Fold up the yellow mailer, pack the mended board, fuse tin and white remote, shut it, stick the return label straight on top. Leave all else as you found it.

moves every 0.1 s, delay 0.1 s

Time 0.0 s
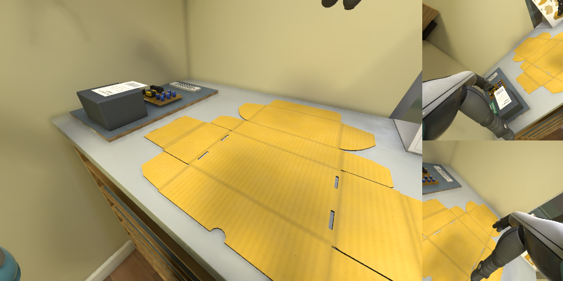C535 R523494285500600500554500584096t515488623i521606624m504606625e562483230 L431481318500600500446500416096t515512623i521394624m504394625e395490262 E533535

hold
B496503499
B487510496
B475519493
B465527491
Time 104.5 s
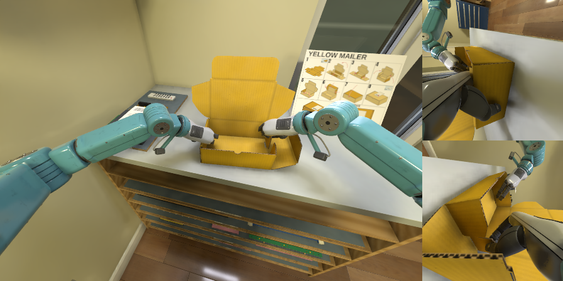C543 R554596357515581557403500526000t513541623i517552624m505555625e608567266 L497602360510572569402494520003t515463623i521444624m504445623e408574299 E514543

R499505497
hold
hold
R500505499
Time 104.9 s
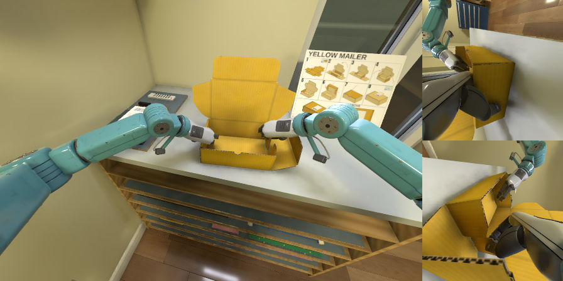C543 R554596356515580558403499526000t513541623i518552625m505554625e608568265 L497602360510572569402494520003t515462623i521444624m504444623e408574299 E514543

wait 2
R500507498
R500509498
R500511497
R500511498
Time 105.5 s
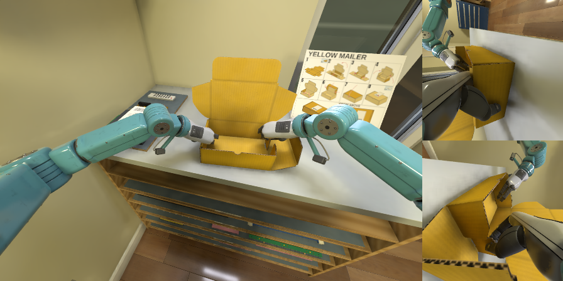C543 R553597355515580558403499526000t513541623i518552625m505554625e608568265 L497602360510572569402494520003t515462623i521444624m504444623e408574299 E514543

R501511499
hold
hold
hold
R501507501498500499500 L500511500
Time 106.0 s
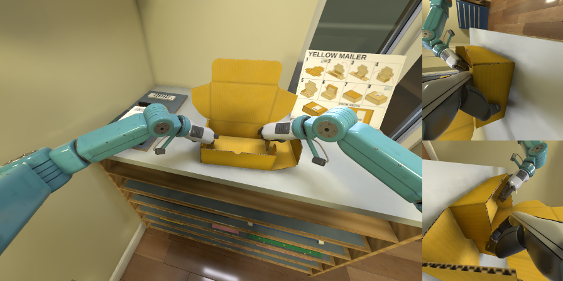C543 R553598355515580558403499526000t514541623i518552625m505554625e608569264 L497602360510572569402494520003t515462623i521444624m504444623e408574300 E514543

R501506501 L500515500
L500519500
L500522500t504477490i499513494m500505498
L499523500
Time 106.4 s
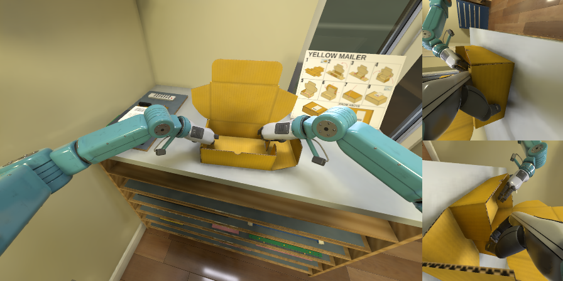C543 R553598355515580558403500526000t514541623i518553625m505554625e608569265 L497603361510571569402495520003t514463623i521444624m504445623e408574300 E514543

Rt507525488m500491495
hold
hold
hold
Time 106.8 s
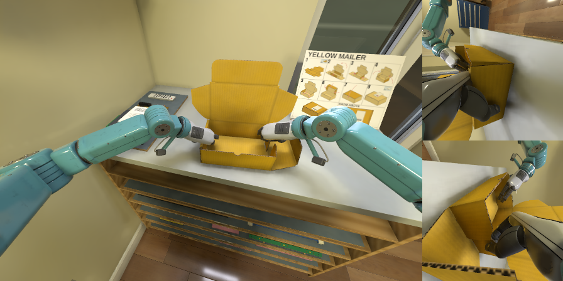C543 R553598355515580558403500526000t514541623i518552625m505554624e608569265 L497603361510572569402495519004t512463623i520444624m504445623e408574300 E514543

hold
R502502503 L499513501t505482493i500509496m501502499
R503499504 L500505501t504488496i500506498m501501500
R504496505499501500500 L500499500t501496499i500502499m500501500
R504495504 L500495499501500500500t499501500i500501500m499500500
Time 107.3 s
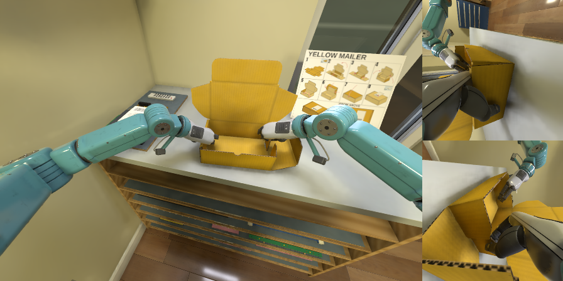C543 R554597355515580558403500525000t514541623i518552625m505554624e608568265 L497603360509573568402494519004t513463623i520443624m504444623e408574300 E514543

L501495499t499502500i500500499m499500500
R501498501 L500496500t499502500i500499500m500499499
Lm500499499
hold
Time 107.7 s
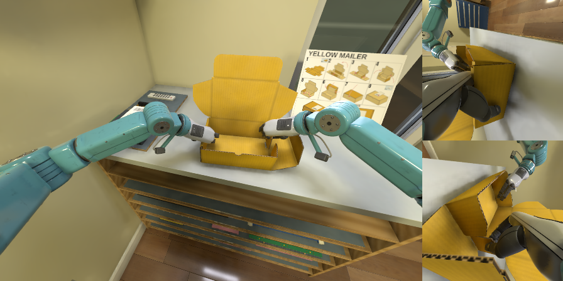C543 R554596356515581557403500526000t514541623i518552625m505554625e608567265 L497601359509572569402494519008t512465623i520441624m503443624e408573299 E514543

Li500501499
Lt503501502i501497501m501497502
Lt503498502
Li501497501
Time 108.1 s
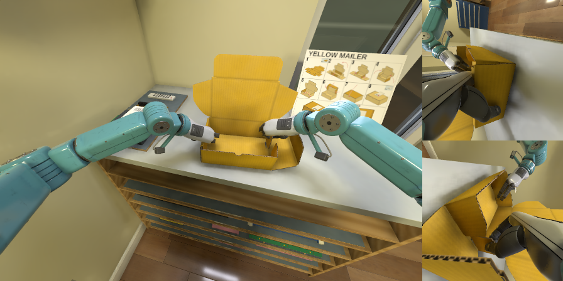C543 R554595356515581557403500526000t514541623i518552625m505554625e608567265 L497601359509572569402494519011t513466623i520439624m503441624e408573299 E514543

Lt501495500
Lt500494500
Lt500494500
Lt501495498i500505499m500503499
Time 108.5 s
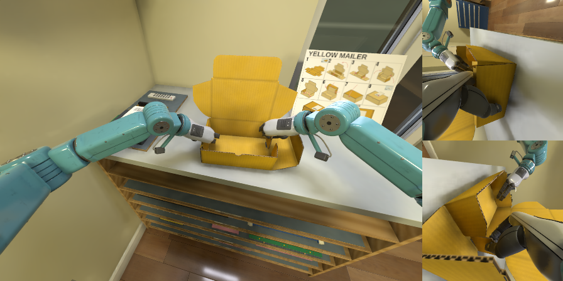C543 R554596356515581557403500526000t514541623i518552625m505554625e608567265 L497601359509572569402494519011t515462625i521435626m504438626e408573299 E514543

Lt502486493i500512496m500507497
Lt503477489i499518494m500510496
Lt503476488i499518493m500510496
Li499516494
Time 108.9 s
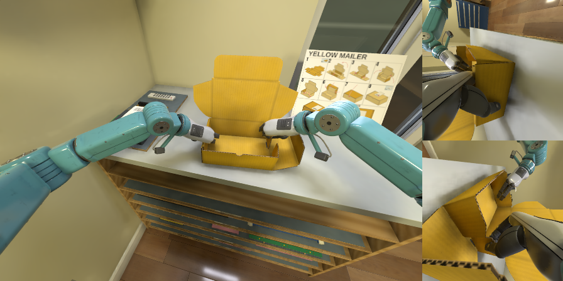C543 R554596356515581557404500526000t515541623i518553625m505554625e608567265 L497601359509572569402494519003t515458623i520439625m504440625e408573299 E514543

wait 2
L500502500
L500504500
L500504500
R500501500 L500504500
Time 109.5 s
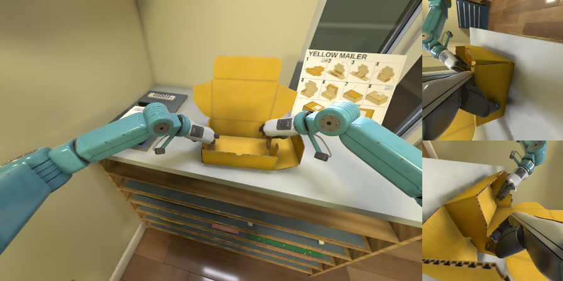C543 R554596356515581557404500526000t515541623i518553625m505554625e608567265 L497602360509572569402494519003t515458623i520439625m504440625e408573299 E514543

R499503499 L500504500
R499505498
R499506498
R499508498
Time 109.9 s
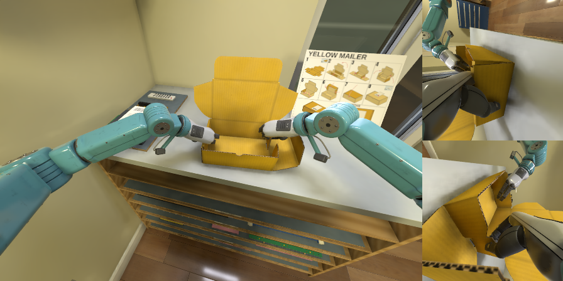C543 R554596356515581557404500526000t514541623i518553625m505554624e608567265 L497602360509572569402494519003t515458623i520439625m504440625e408574299 E514543

R499510498
R499511497
R500510498
R501509500
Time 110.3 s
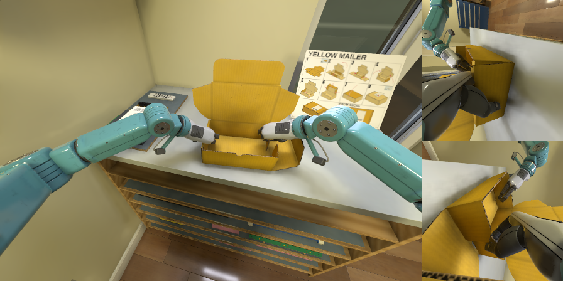C543 R553598355515580558404499526000t514541623i518553625m505553624e608569264 L497602360509572569402494519003t515458623i520439625m504440625e408574299 E514543

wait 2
R501505501
R501502502
R501500502
R501498503
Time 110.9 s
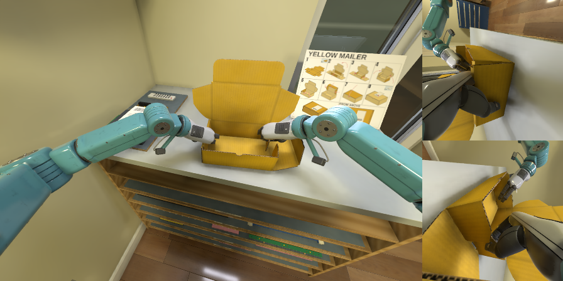C543 R553598355515580557404500526000t515541623i518553625m505553624e608568265 L497602360509572569402494519003t515458623i520439625m504440625e408574299 E514543

R500498502i501482491m499492497
hold
R500500501500499500500t505525488i500483492
Ri498487494m501494497
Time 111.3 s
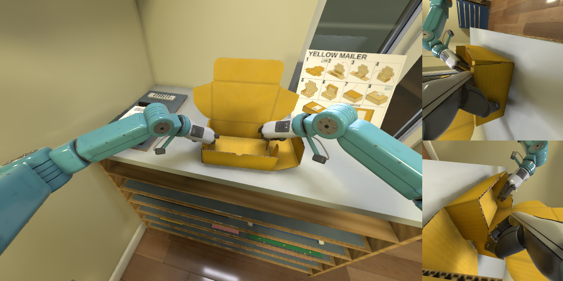C543 R553597355516581557404500526000t516541624i522553625m503553625e608568265 L497602360509572569402494519003t515458623i520439625m504440625e408574299 E514543

Ri496489496m501495498
Ri495491496
Rt502525488i496488495m501494497 Lt503477490i500516494m501509496
Ri497484492m501493496
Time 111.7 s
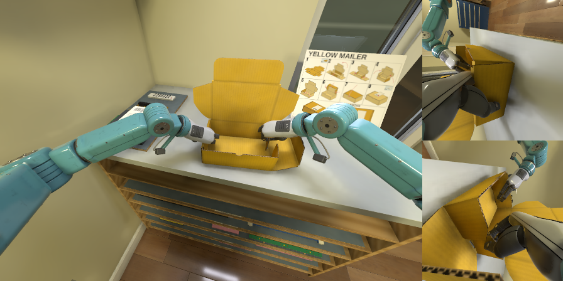C543 R553597355515580557403500526000t517542623i523554626m503554625e608568265 L497602360509572569402494519003t515458623i520439625m504440625e408574299 E514543

Lt502478490
Rt502523489i498483492m501492496 L501505500t502483492i499512495m500506497
Ri499482492 L503507499t501487495i499509497m500505498
L503511499t500494498i500504499m500502499
R500501500t502521490i498485493m500493496 L502516499t500499500i501499501m500499501
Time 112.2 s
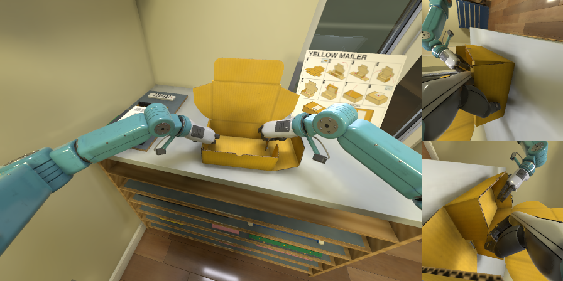C543 R553597355515581557403500525000t517542623i522554625m504554625e608568265 L497602360509572569402494519004t515460624i521440624m504441624e408574299 E514543

Rt501510496i500493497m500497498 L501517499t501499500i501498501m500498501
Rt501500500i502500500m500501500 L500516500t502499499i500497500m500497500
Rt501499500i502501500 Lm500498500
Rt501498500i501501500m500502500 L499513501i500500499m500501500
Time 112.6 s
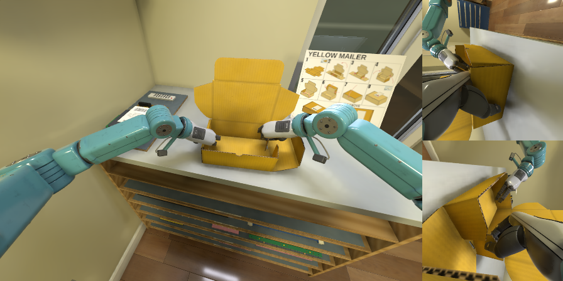C543 R553597355515581557403500525000t516541623i521555625m504555625e608568265 L498603359509573568402495519009t513463625i522439625m504440625e409575300 E514543

Rt500498500i500502500m500502500 Lt502496499i500502500
Rt500497500i500504500m500504500 Lt503495499i500504500
Rt500492500i500507500m500507500 Lt503494499
Rt499493501
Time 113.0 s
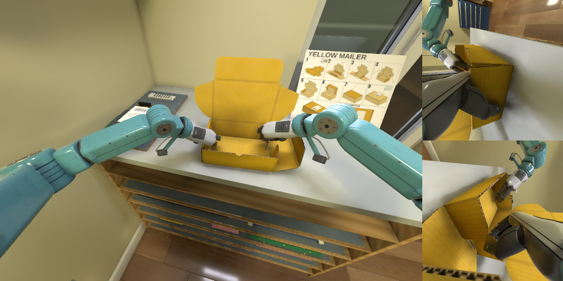C543 R553597355515581557403500525004t516538624i521557625m504557625e608568265 L498604359509574567402495519009t513464624i521440625m504440625e409574300 E514543

Rt499494501 Lt503493499
Lt503493498i500502500
R501503499503497498500 Lt504492498
R503508497507491496500
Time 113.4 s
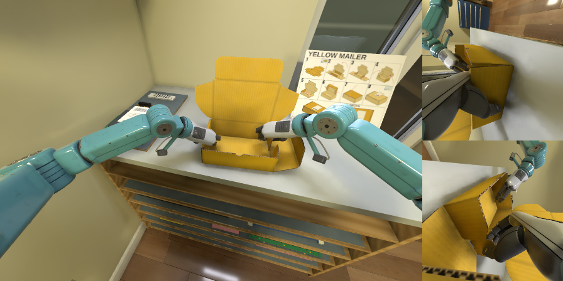C543 R553597355515581557403500525017t515531624i522563625m504563625e608568265 L498604359509574567402495519007t514463625i521441625m504440625e409574300 E514543

R505512495510488494500 Lt504492497
R505512494510487494500 Lt504491497i500502499
R504509496507491496500
R501505499503496498500
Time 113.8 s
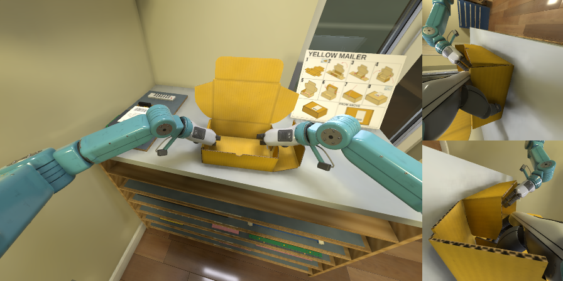C543 R555600353511572569401505511017t515531625i522563625m504563625e611570261 L498604359509574567402495519007t514463624i521441625m504440625e409574300 E514543

Lt504490497
R500500502t500502500i500499500
Rt500506500i500495500m500496501 Lt504489496i499503499
hold
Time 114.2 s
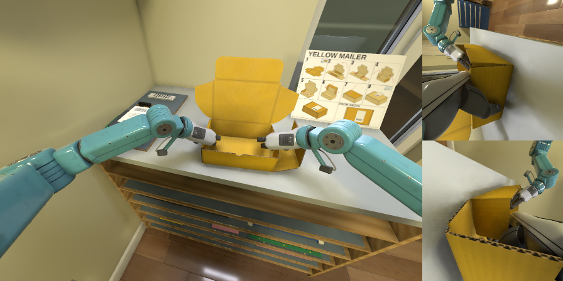C543 R555601353510569571400507507017t515531625i522563625m504563625e612571260 L498604359509574567402495519007t515462624i522441625m504440625e409574300 E514543

R500501501t500506500i500494500m500495500 Lt504489496
Rt500505500i500494500m500494500 Lt504489496i500503499
Rt500505500i500494500m500494500 Lt504488496
Rt500505500i500494500m500495500
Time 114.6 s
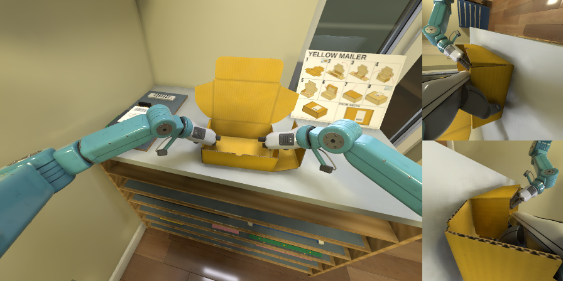C543 R555601353510569571400506507005t515537625i522557626m504558625e612571260 L498604359509574567402495519006t515462624i521441625m504440625e409574300 E514543

Rt500503499i499497499m500499499
Rt501514495i499491496m500497498 Lt504487496i500504499
Rt502524489i498485492m501494496
Rt503529486i498481491m501492496
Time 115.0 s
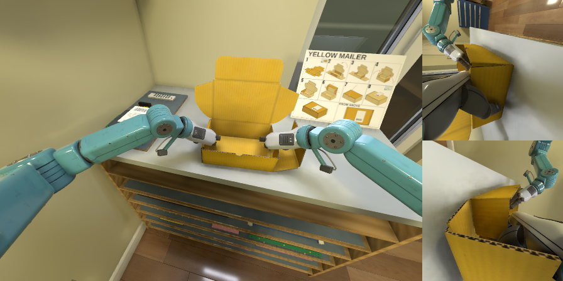C543 R555601353510570571400506507000t515539625i521554626m504554625e612571260 L498604359509574567402495519006t515462624i521441625m504440625e409574300 E514543

R500504501
R500508501m500492496 Lt505486495
R500511501i497481491
R500513502
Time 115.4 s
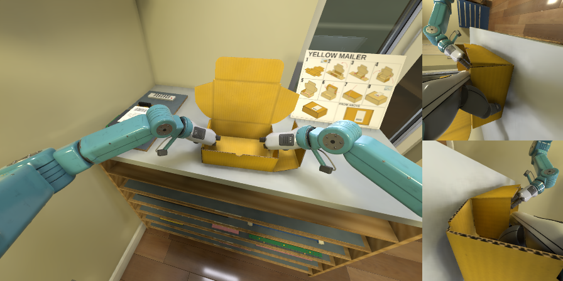C543 R555601353510569572400506508000t516541624i523554626m505553624e612571260 L498604360509573567402495519006t515462624i522441625m504440625e409575300 E514543

R501515504
R502516506 Li499505499
R503517506 Lt505486495
Li499506498
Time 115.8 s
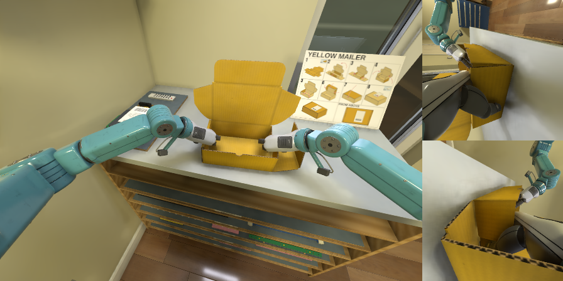C543 R554603353509569572400506507000t515542624i521554626m504552624e612573260 L498604360509573567402494519006t515461624i521441625m504440625e409575301 E514543

Lt505485495
Lt505485494
Li500506498
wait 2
R505518506t503522490i499484493m500495498 Lt505485494i500506497
R505521506498500499500t502519492i499486494m500496498
R505522506t502516494i499488495m501497499 Lt505484494
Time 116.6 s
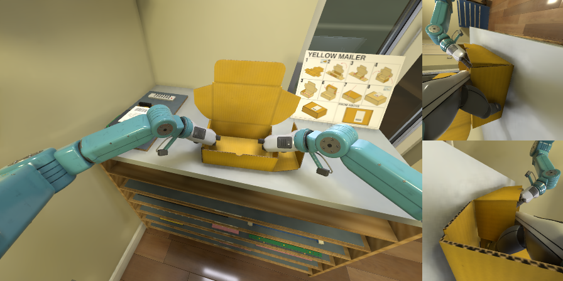C543 R554603354509568573400505507000t515542624i521554626m504552624e612573260 L498604360508573567402494518005t515461624i521441625m504440625e409575301 E514543

Rt502515494
R503518505t503514495i499489496m501497499 Li499507498m500501500
Rt503513495i499490496m500497499
hold
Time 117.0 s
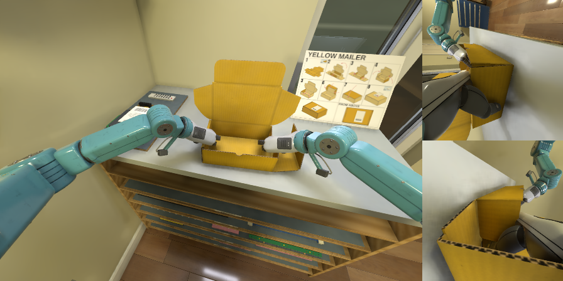C543 R555604354509568573400505507000t514541624i521554626m505553624e611573260 L498604360508573567402494518005t515461624i522441625m504440625e409575301 E514543

Rt503513496
Rt503512496 Lt504484493i500508497
R501502503500500500500i499491497 Lm501501499
hold
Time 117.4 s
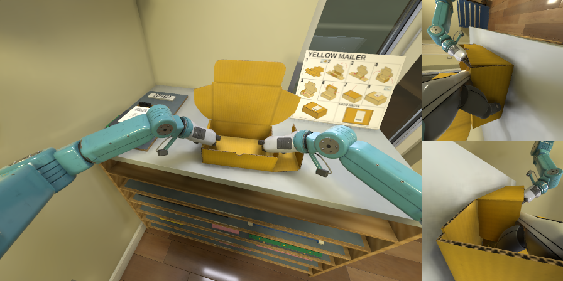C543 R555605354509569572400505507000t514540624i521554625m504553624e611573260 L498604360508573567402494518005t515461624i521441625m504441625e409575301 E514543

R500503503t502513496
Lt504483493
hold
R500501502500500500500
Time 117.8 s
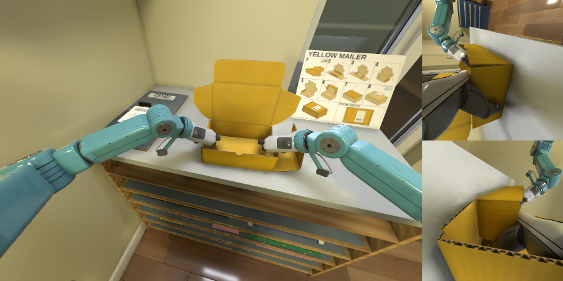C543 R554604353509569572400505507000t515541624i520554626m504553624e611573259 L498604360509573567402494519005t515461623i522441625m505441625e409575300 E514543

Li499508498m499501500
Lt504482494
hold
R500501501
